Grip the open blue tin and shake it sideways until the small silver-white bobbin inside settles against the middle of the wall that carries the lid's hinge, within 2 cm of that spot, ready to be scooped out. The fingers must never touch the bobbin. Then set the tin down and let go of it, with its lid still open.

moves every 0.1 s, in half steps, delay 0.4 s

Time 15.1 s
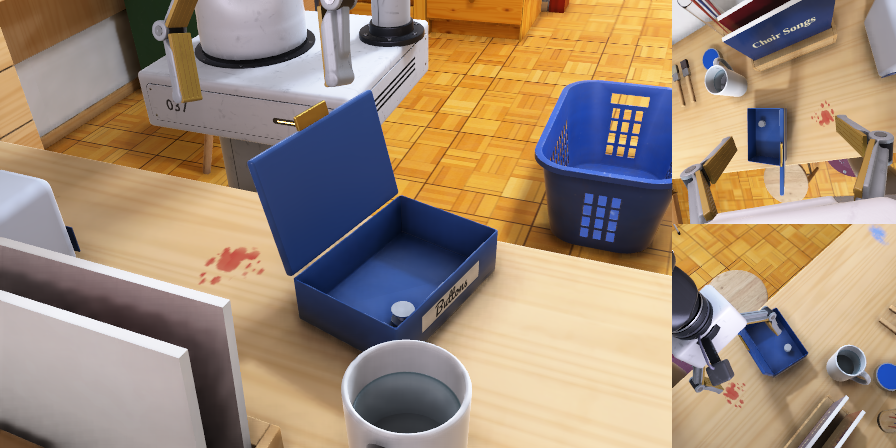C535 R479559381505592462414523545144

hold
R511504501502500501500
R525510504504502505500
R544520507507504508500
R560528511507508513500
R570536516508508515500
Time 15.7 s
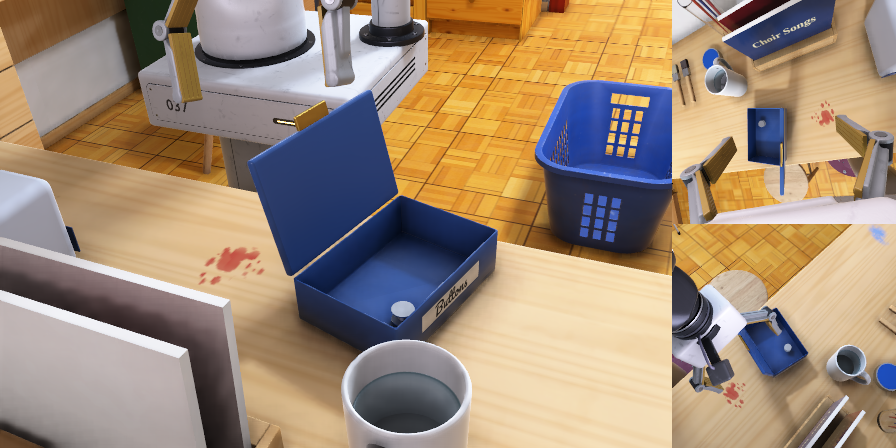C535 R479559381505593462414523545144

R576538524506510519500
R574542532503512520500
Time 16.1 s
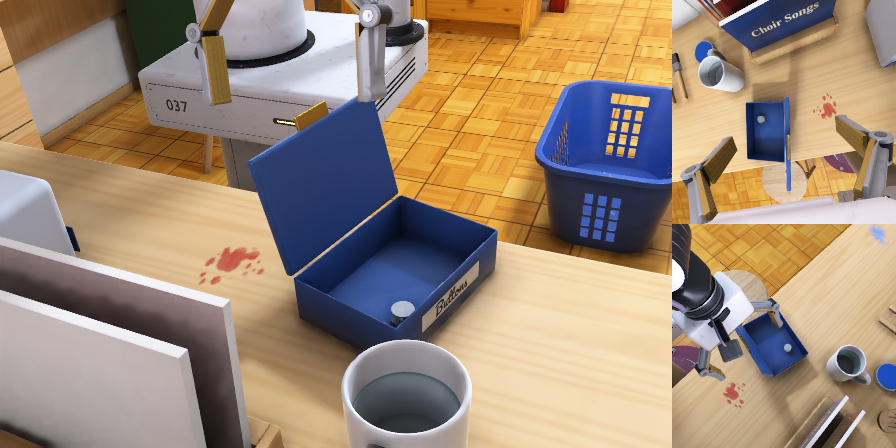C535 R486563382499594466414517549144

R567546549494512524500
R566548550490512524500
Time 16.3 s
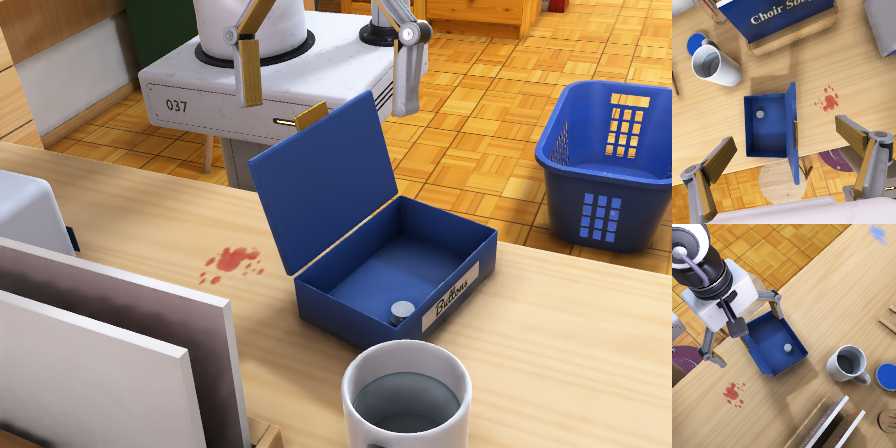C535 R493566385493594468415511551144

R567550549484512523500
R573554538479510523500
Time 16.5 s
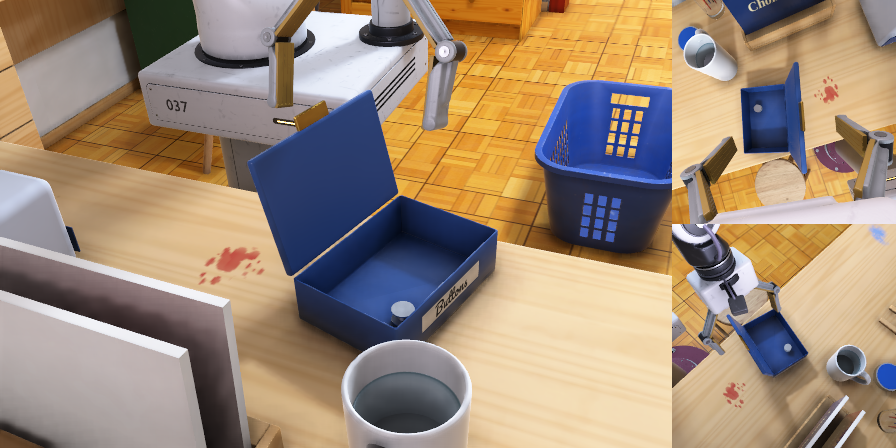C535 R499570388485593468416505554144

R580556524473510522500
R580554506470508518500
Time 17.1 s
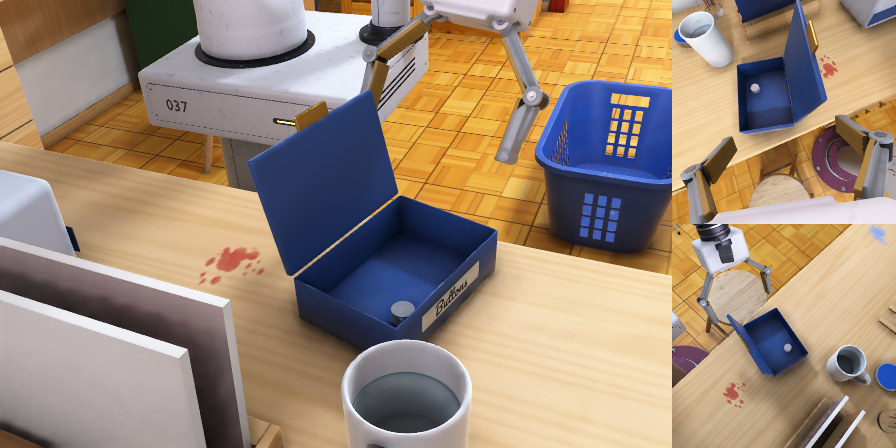C535 R515582398464583459421496561144

hold
hold
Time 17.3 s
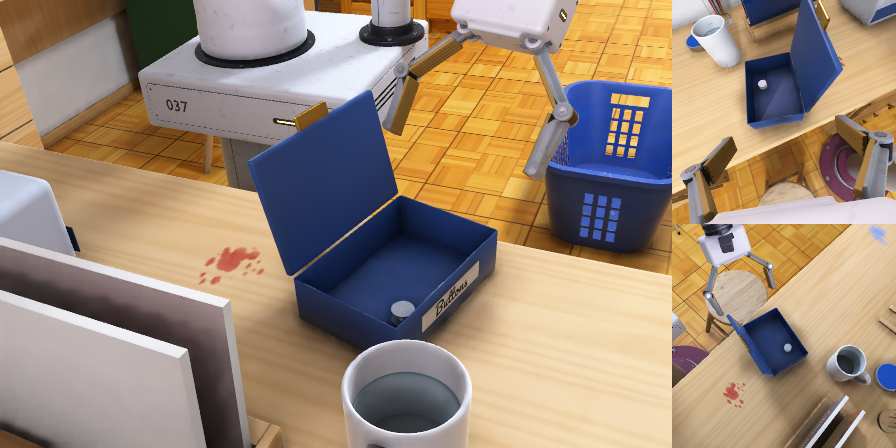C535 R523587398458576450423499563144

R499504497
R488524485
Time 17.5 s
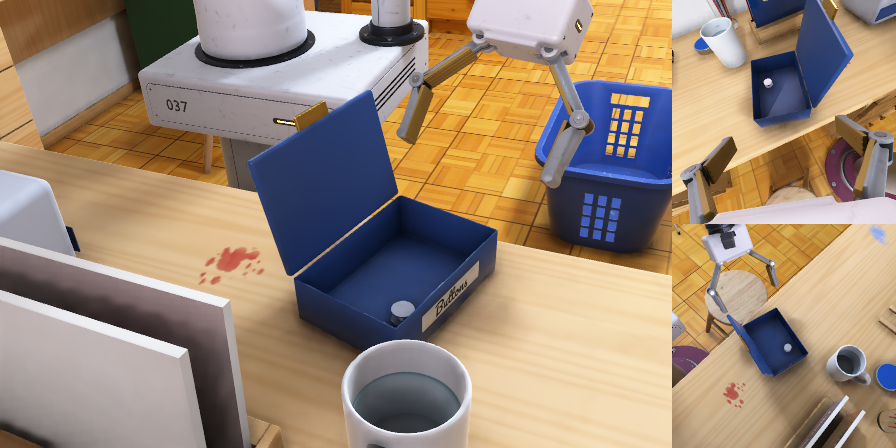C535 R525588397457574448423500564144

R476548472
R465566459
R463570458
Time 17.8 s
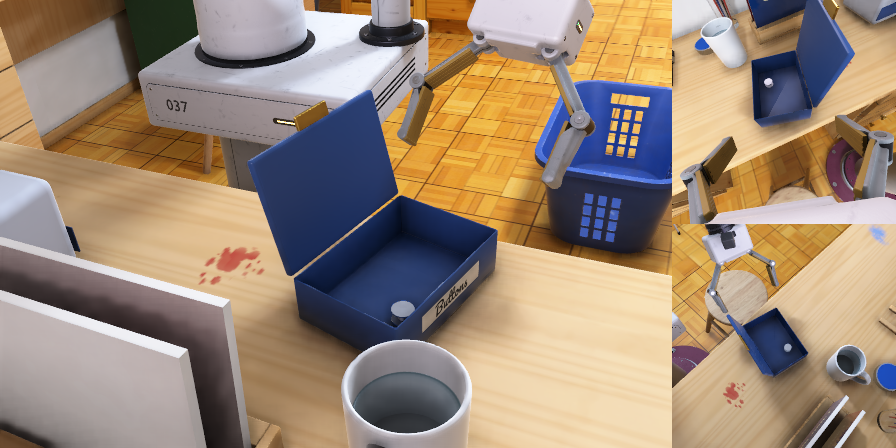C535 R525588397457574448423500564144

R469558464500500500500
R477540475
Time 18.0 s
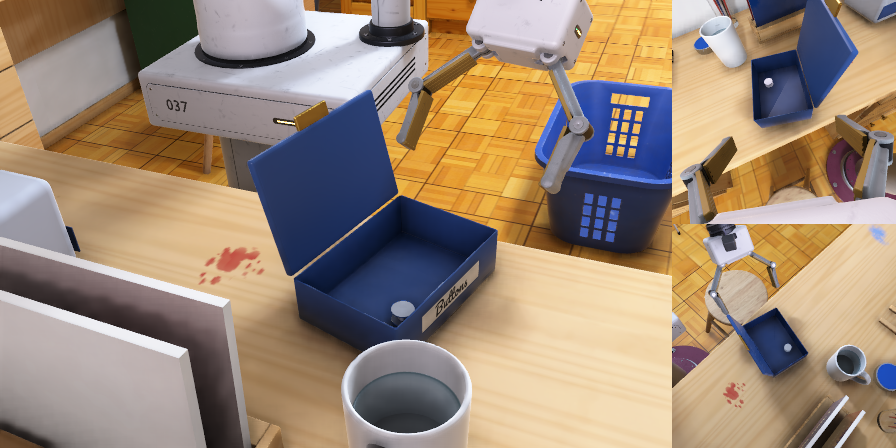C535 R524590395457574448423500564144

R487522486
hold
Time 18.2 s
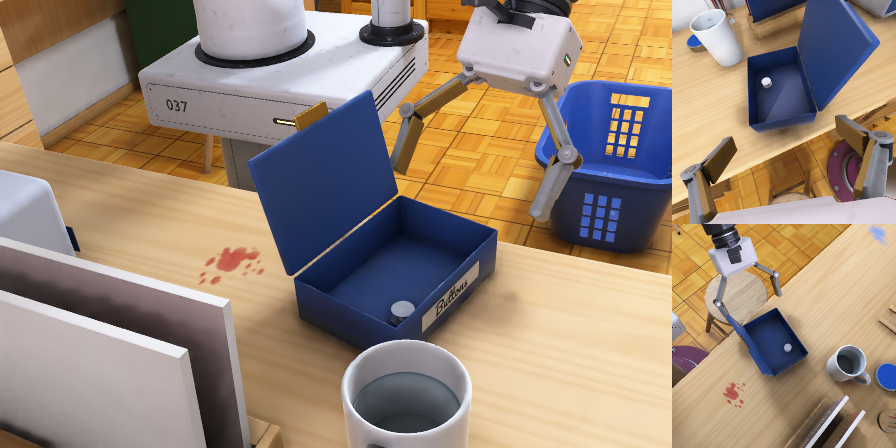C535 R521596392457574448423500564144

hold
hold
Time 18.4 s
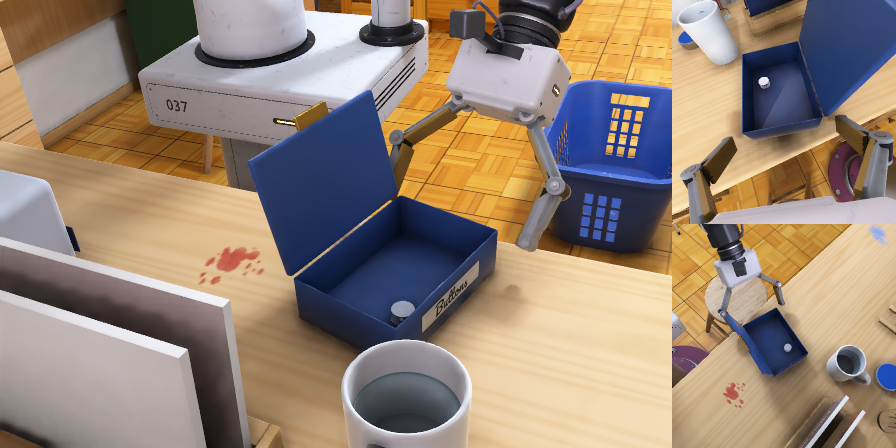C535 R519601389457574448423500564144

R500498500500500500460
R500498500500500500460
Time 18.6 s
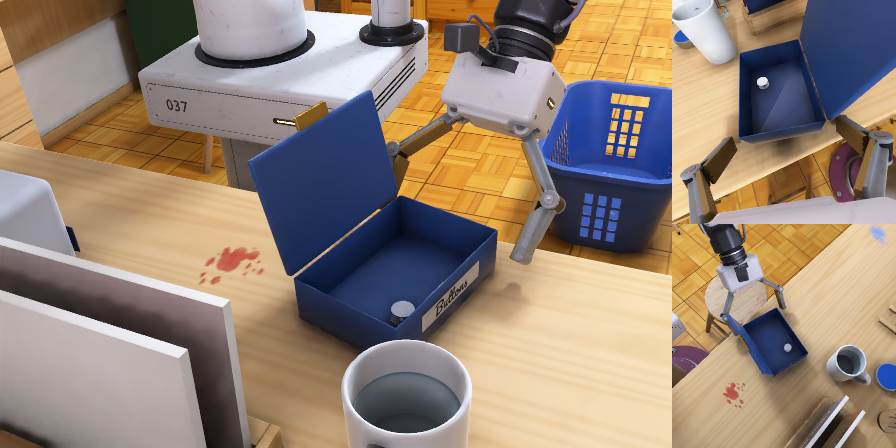C535 R518602388457574448423500564144

R500500500500500500460
R500500500500500500460
R500500500500500500477
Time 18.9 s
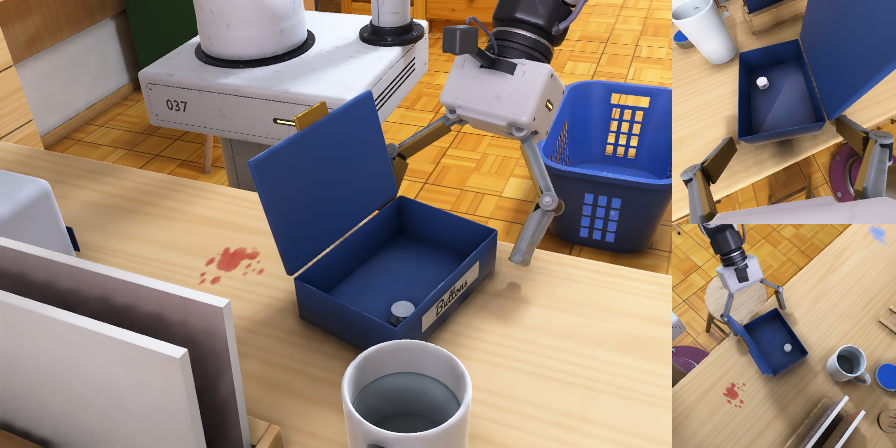C535 R517603388457574448423500564144

hold
hold
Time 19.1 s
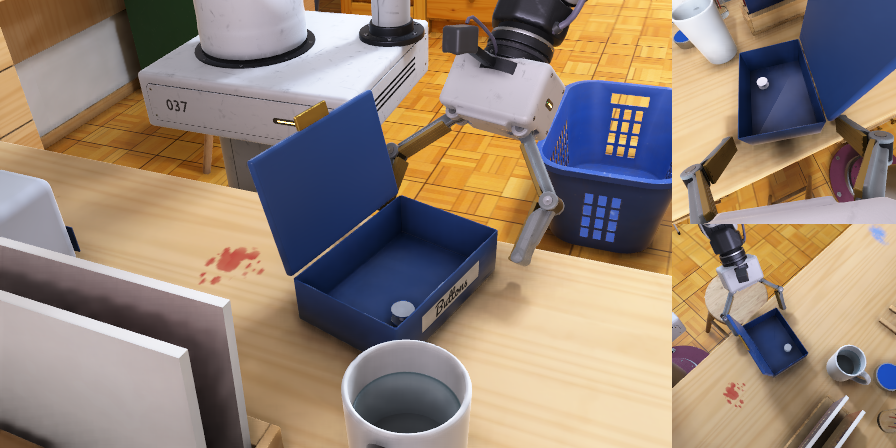C535 R517602388457574448423500564144

hold
R501490498
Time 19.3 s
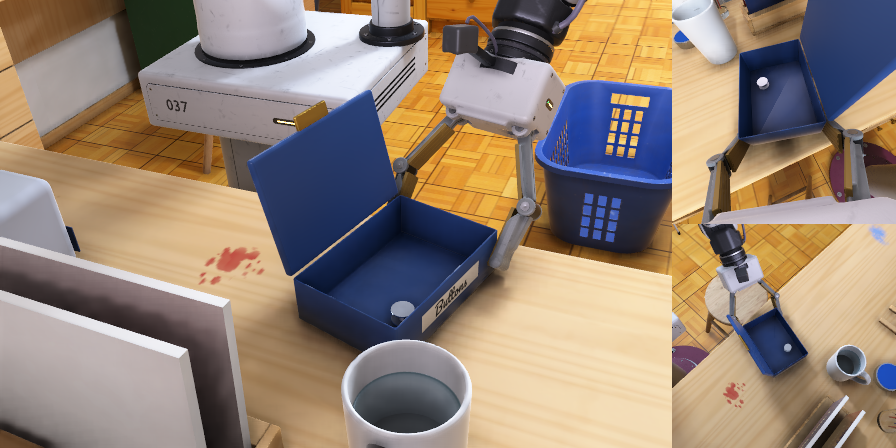C535 R517602388457574448423500564109

R503478495498500499500
R509464482495500497500
R516456470492500498500
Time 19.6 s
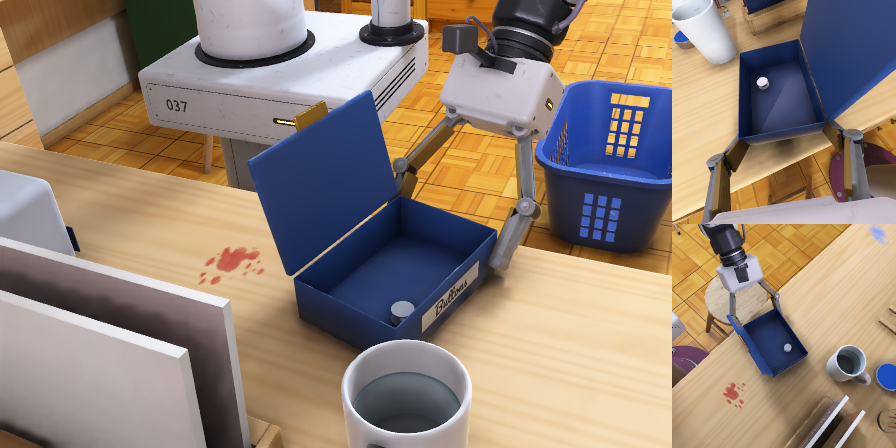C535 R517602388457574448423500564109

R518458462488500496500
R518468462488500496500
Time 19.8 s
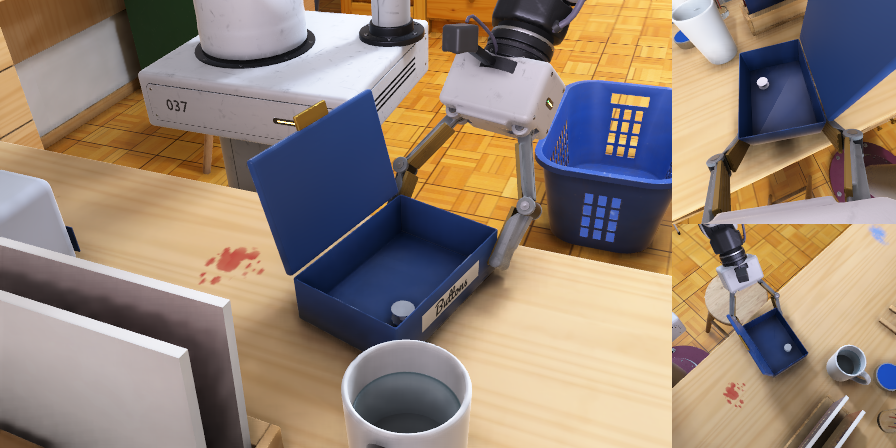C535 R517602388457574448423500564109

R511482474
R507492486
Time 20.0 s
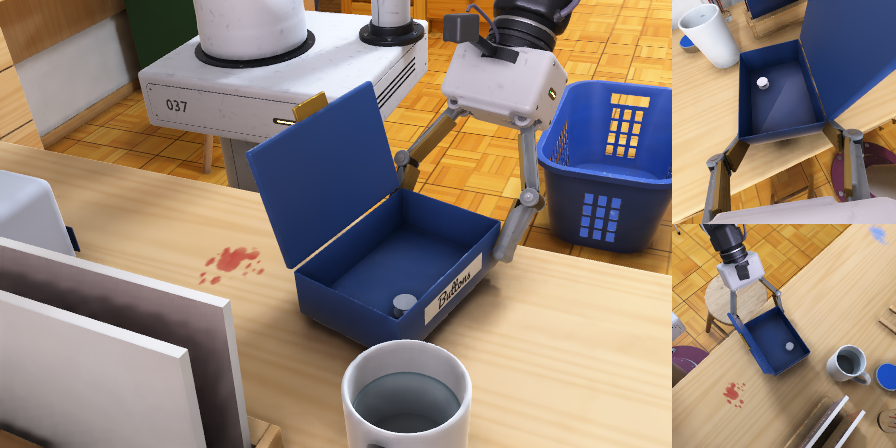C535 R518599386458574447423502564110

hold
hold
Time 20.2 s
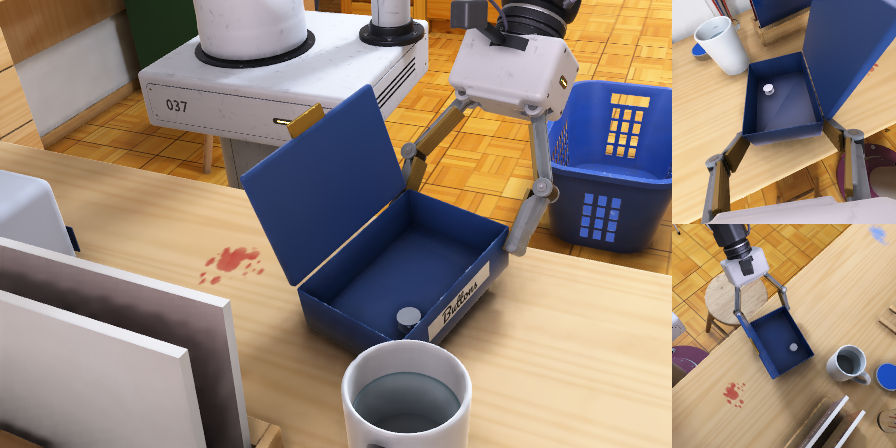C535 R520596383458573446423504564111

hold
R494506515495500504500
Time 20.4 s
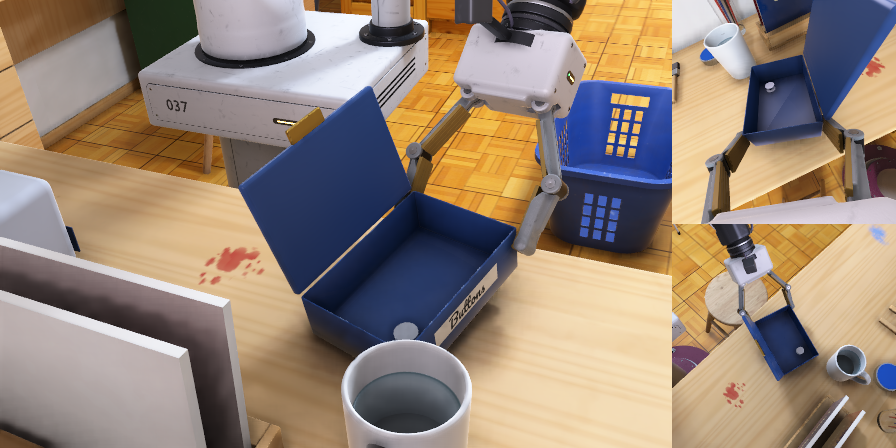C535 R521594380459572443423507564111

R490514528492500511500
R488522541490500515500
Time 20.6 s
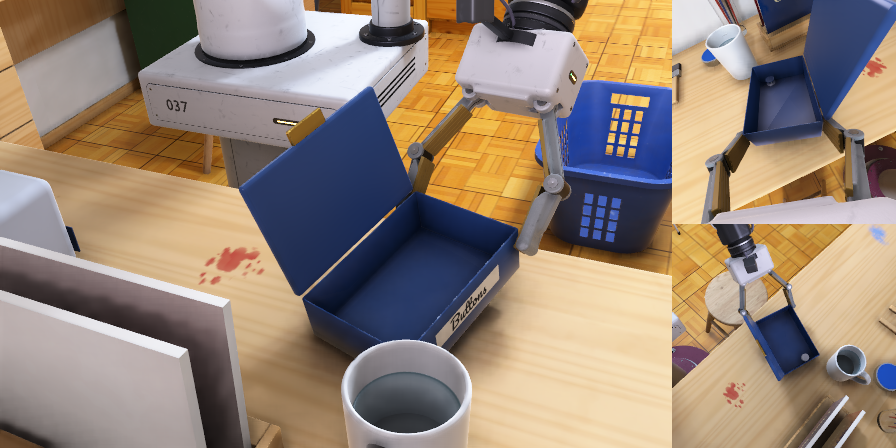C535 R521593380459571443423507564111

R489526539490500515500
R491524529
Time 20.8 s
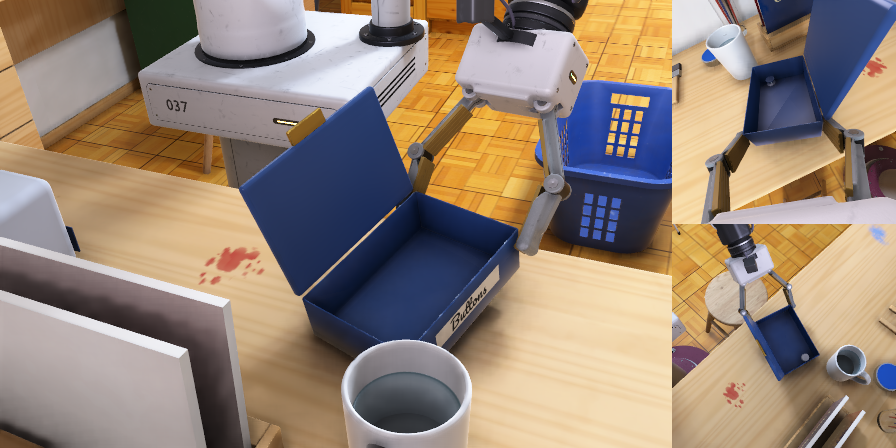C535 R521593380459571443423507564111

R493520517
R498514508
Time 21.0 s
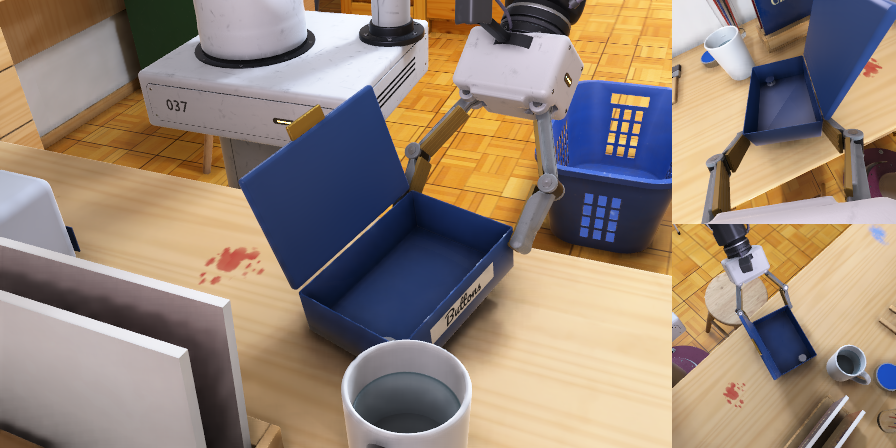C535 R520595383457568441423506563110

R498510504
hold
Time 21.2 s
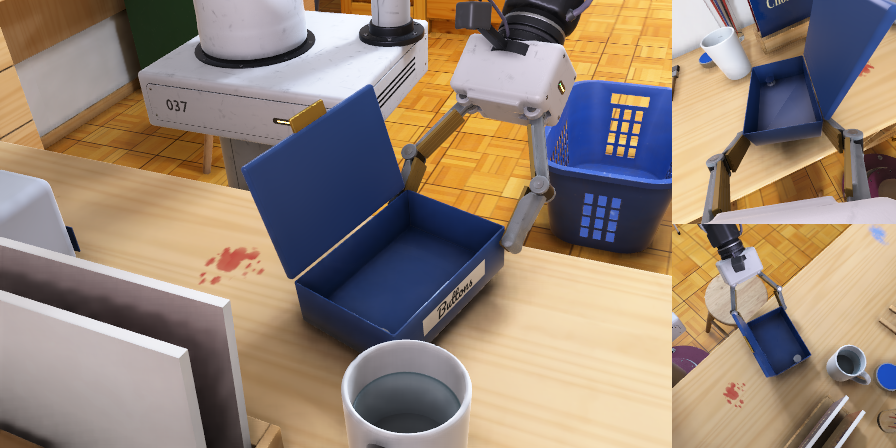C535 R519597386454565439423505563110

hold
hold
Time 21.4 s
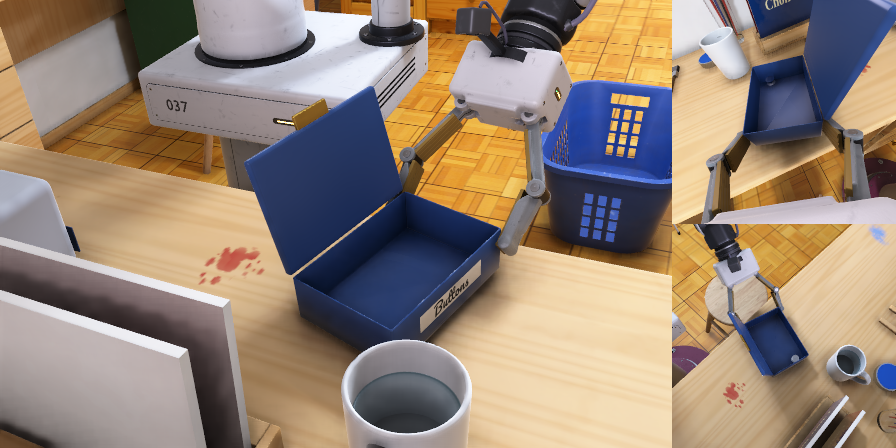C535 R519599387453563438422504563110

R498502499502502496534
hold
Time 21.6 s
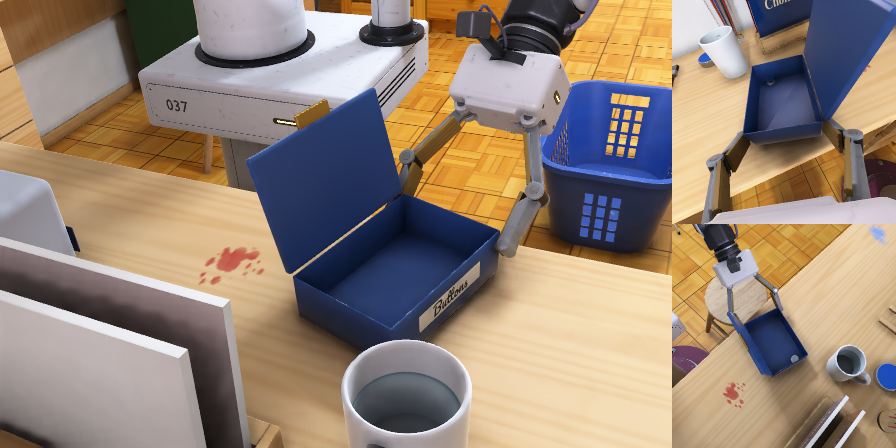C535 R519599388453563438422504563110

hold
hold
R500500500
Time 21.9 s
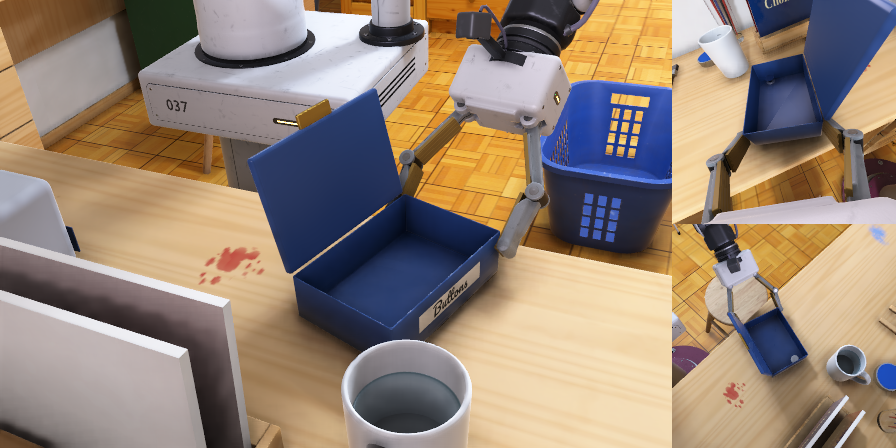C535 R519599388453563438422504563110

hold
hold
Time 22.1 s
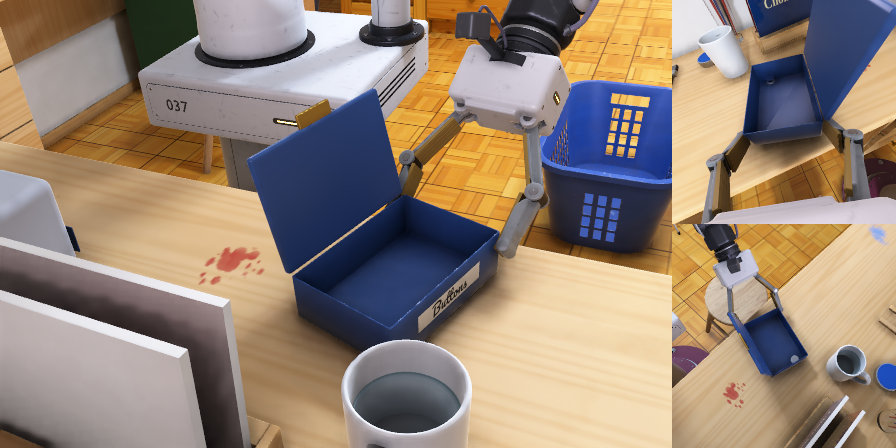C535 R519599388453563438422504563114

hold
R495506504504496500500
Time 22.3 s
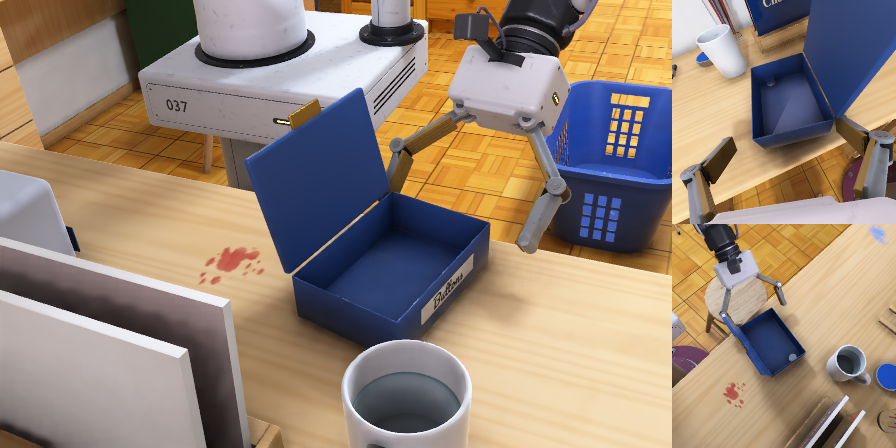C535 R519600388453563438423505563144

R489510508509494500500
R485514512513494500500
R486514510513494500500
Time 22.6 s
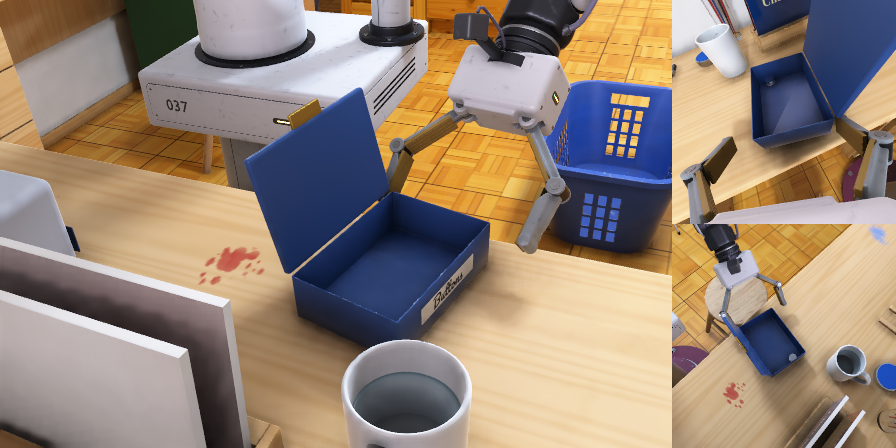C535 R519600388454564439423505563144

R491512509510496498500
hold
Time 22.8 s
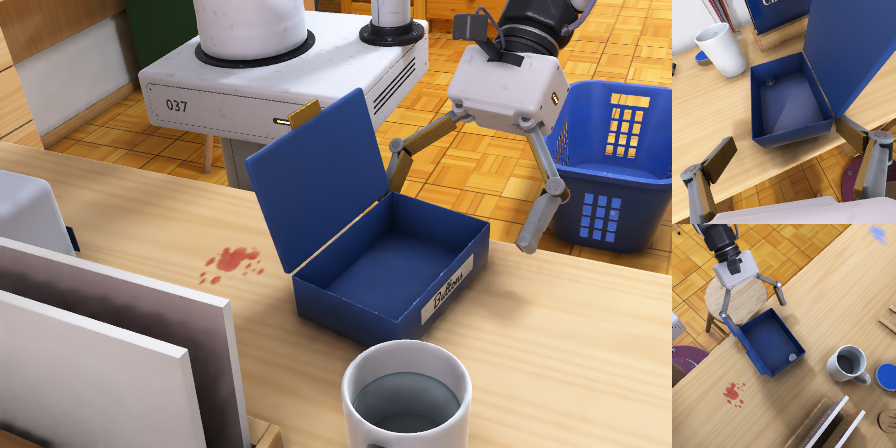C535 R518600388454565439422504563144

hold
hold
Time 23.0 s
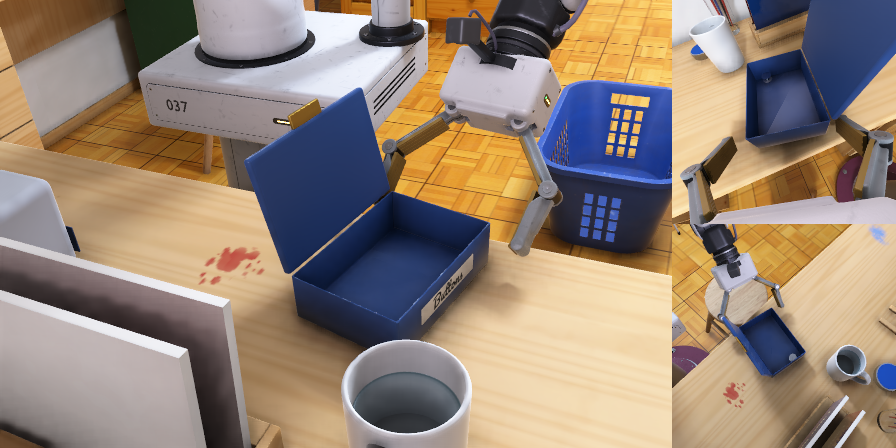C535 R517601389455567441421502561144

R498500499500500500460
R500500500500500500460
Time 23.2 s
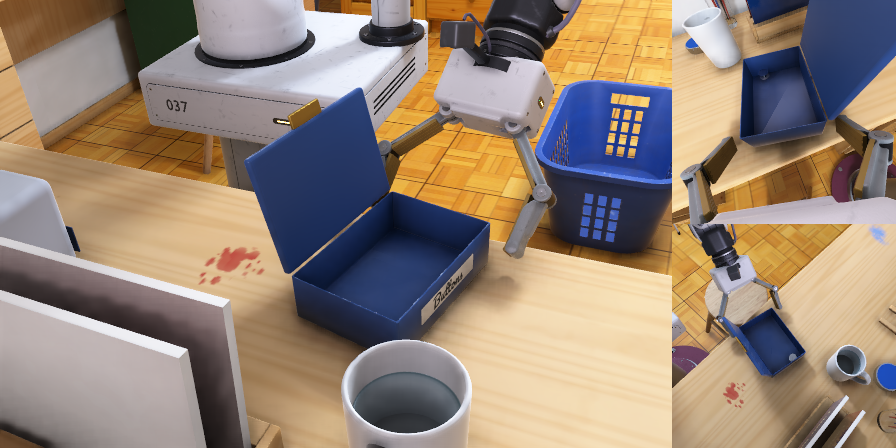C535 R516602390456569442420500560144

R500500500500500500460
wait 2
R500500500500500500460
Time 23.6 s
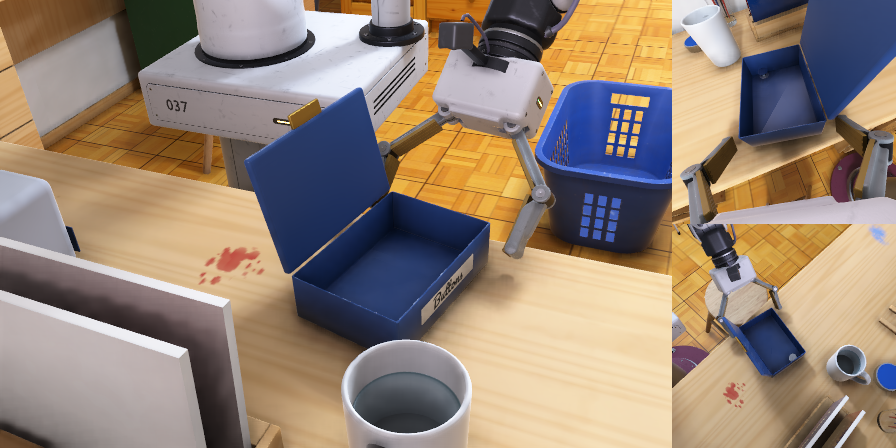C535 R516602390457569442420500560144

R500500500500500500482
hold
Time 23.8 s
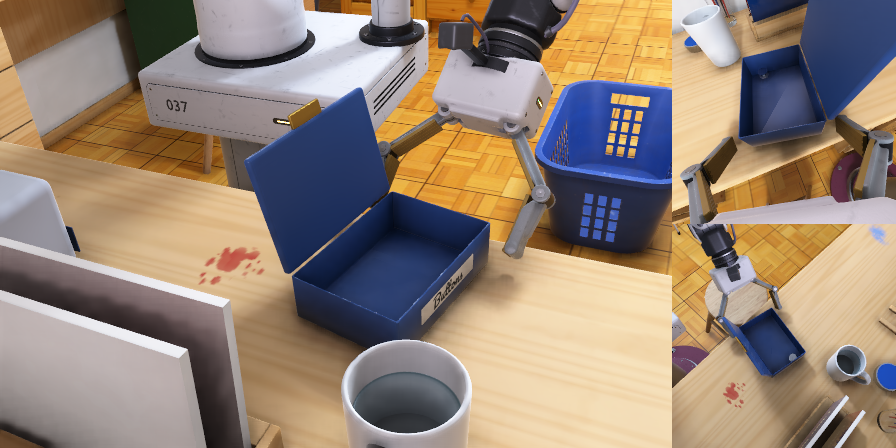C535 R516602390457569442420500560143

hold
hold
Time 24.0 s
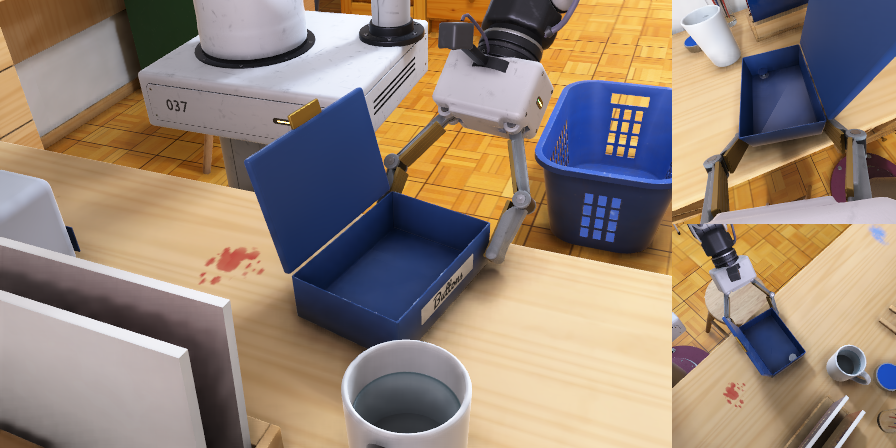C535 R516602390456569442420500560109

hold
hold
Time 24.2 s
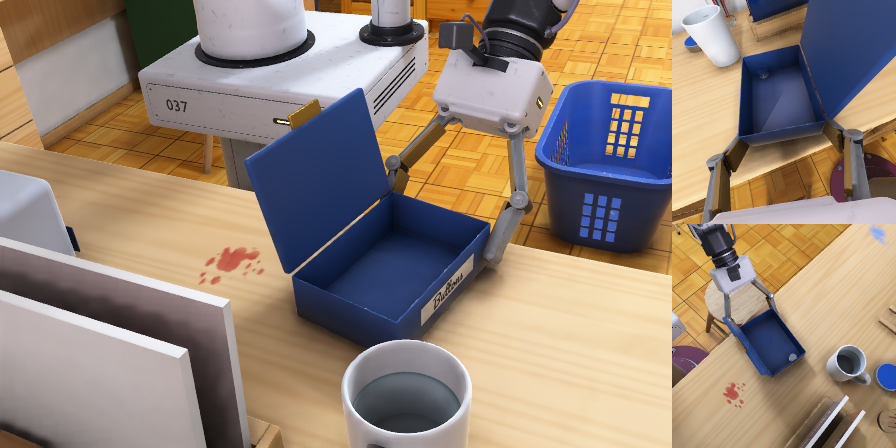C535 R516602390457569442420500560109

R499490497
R501480489
R503464463496500500500
R509458435491500500500
R511460418487500500500
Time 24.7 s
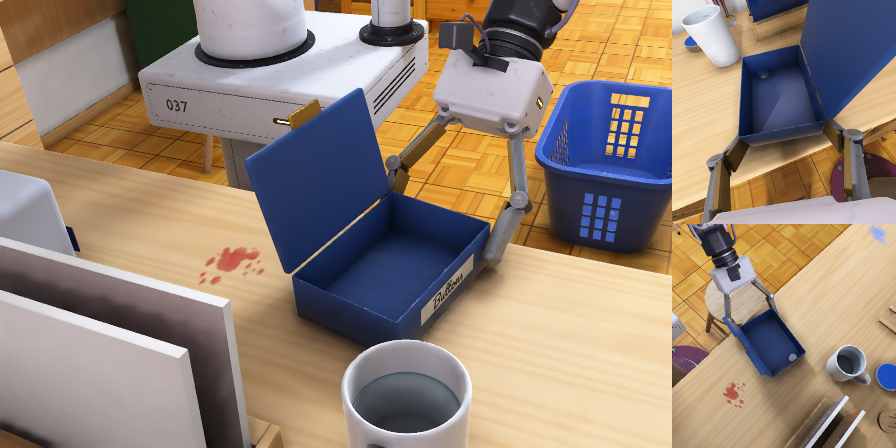C535 R516602390457569442420500560109

R511470418487500500500
R507482443
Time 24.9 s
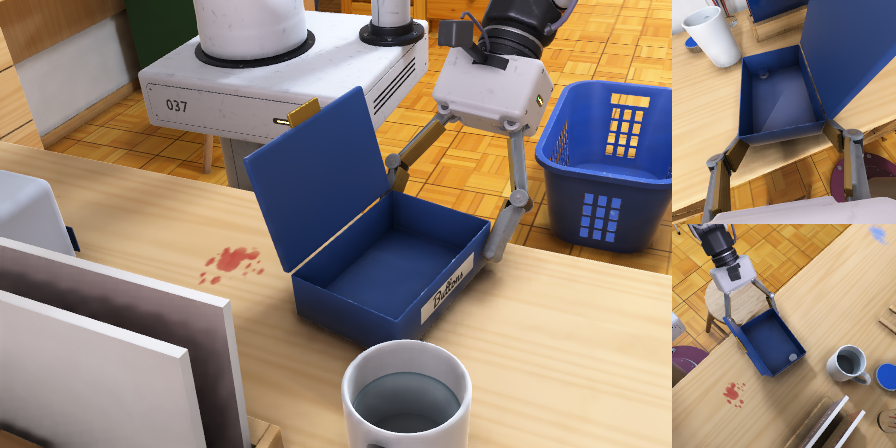C535 R516601389457569442420500560109

hold
R503496490
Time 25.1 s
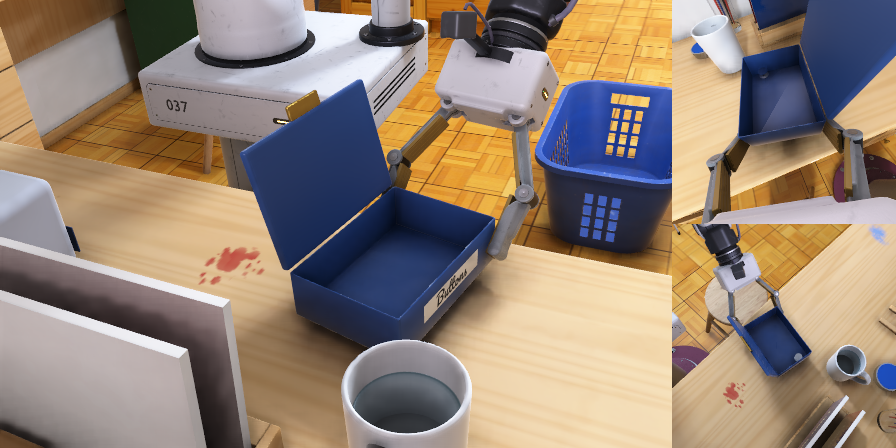C535 R517598385457568441420501560109

R501498498497500501500
hold
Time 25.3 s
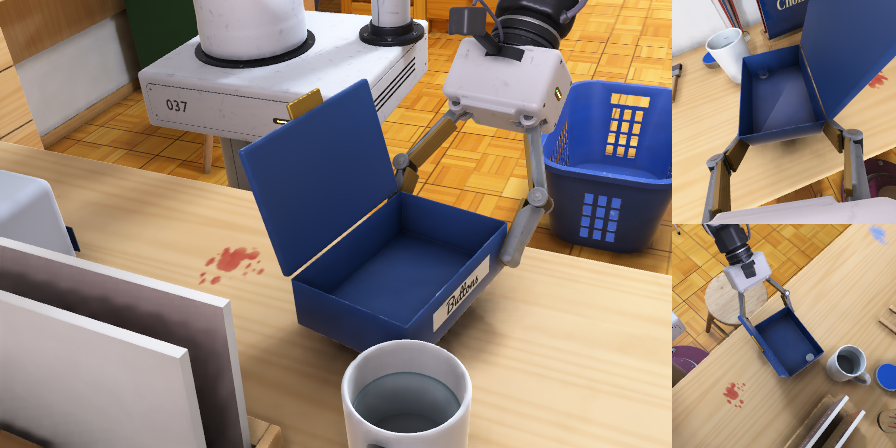C535 R518595378457567439420504560109

hold
hold
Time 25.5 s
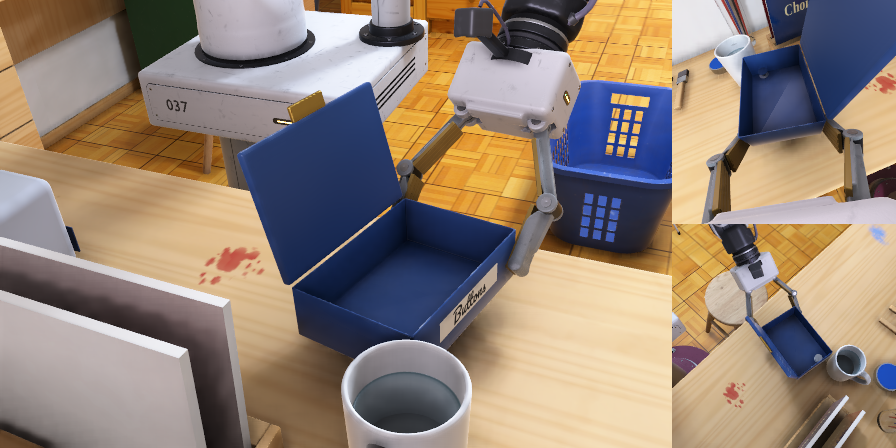C535 R518594374457565438420505560109

R492500563
R487500604
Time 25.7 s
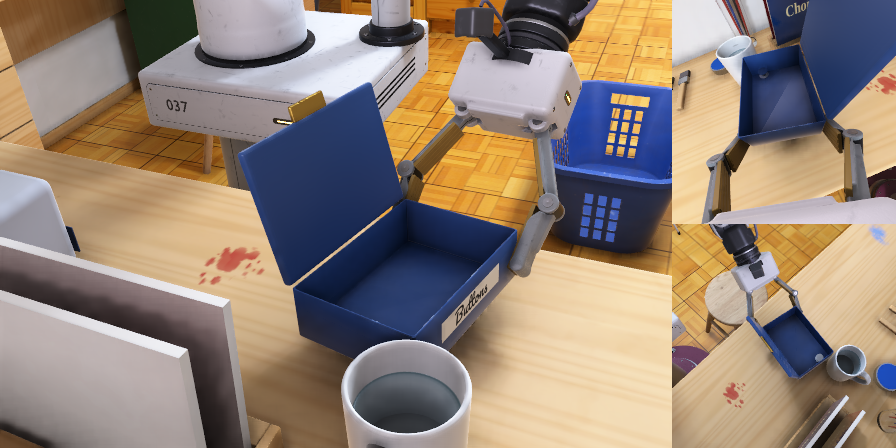C535 R518594374457565437420505560109

R494498551
R504500453
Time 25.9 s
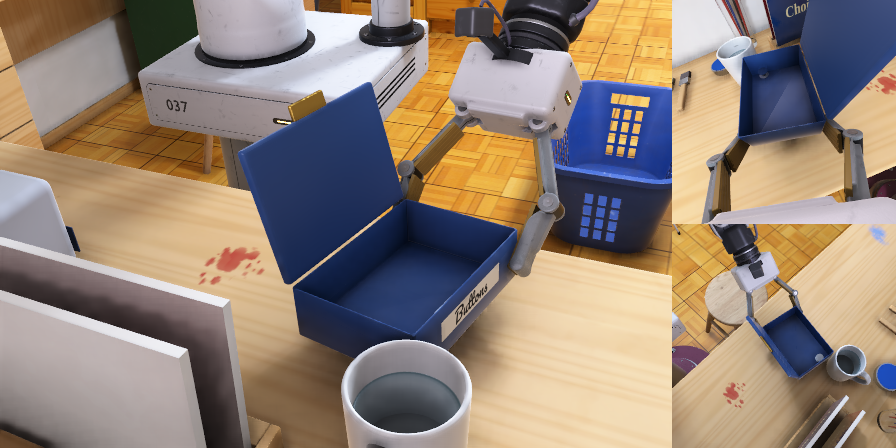C535 R518594374457565437420506560109

R509500414
R504500450
